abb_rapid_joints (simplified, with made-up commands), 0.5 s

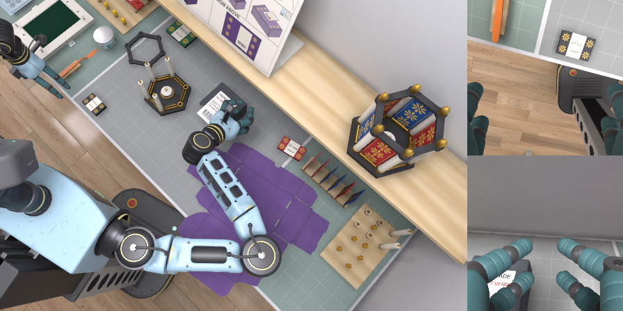R joints 88 70 -92 135 -152 75 -6, 537 -248 192, 86 -13 -50, -15 -99 -1, 22, tips 19 -19 131, 19 19 131, -19 19 131, -19 -19 131. L joints 9 91 10 133 -76 103 -45, 326 322 190, 0 0 -100, 0 -100 0, 112, tips 19 66 131, 19 -66 131, -19 -66 131, -19 66 131. Torso joints 632. Base. Camera 162 -431 1154, 24 14 -96, 50 -87 0
T_ROB_R: MoveAbsJ [88.4,69.8,-92.1,134.6,-152.4,74.5,-6.2], v10, fine, tool0;
T_ROB_R: g_MoveTo 22.3;
T_ROB_R: Set_thumb [18.7,-19.2,131.0];
T_ROB_R: Set_index [18.6,19.2,131.4];
T_ROB_R: Set_middle [-18.6,18.9,131.1];
T_ROB_R: Set_ring [-18.6,-18.9,131.0];
T_ROB_L: MoveAbsJ [8.9,91.0,10.5,133.1,-75.7,103.2,-45.2], v10, fine, tool0;
T_ROB_L: g_MoveTo 111.7;
T_ROB_L: Set_thumb [18.6,66.1,131.1];
T_ROB_L: Set_index [18.6,-66.1,131.0];
T_ROB_L: Set_middle [-18.6,-66.1,131.0];
T_ROB_L: Set_ring [-18.6,66.1,131.0];
Set_torso [631.7];
Set_base [0.0,0.0,0.0];

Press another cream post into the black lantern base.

T_ROB_R: MoveAbsJ [85.3,92.9,-90.7,135.3,-152.2,63.2,-11.5], v300, fine, tool0;
T_ROB_R: g_MoveTo 22.2;
T_ROB_R: Set_thumb [18.7,-19.2,131.1];
T_ROB_R: Set_index [18.6,19.1,131.4];
T_ROB_R: Set_middle [-18.6,18.7,130.8];
T_ROB_R: Set_ring [-18.6,-19.0,130.9];
T_ROB_L: MoveAbsJ [8.8,91.2,10.4,133.1,-75.7,103.1,-45.2], v10, fine, tool0;
Set_base [-0.1,0.1,0.0];
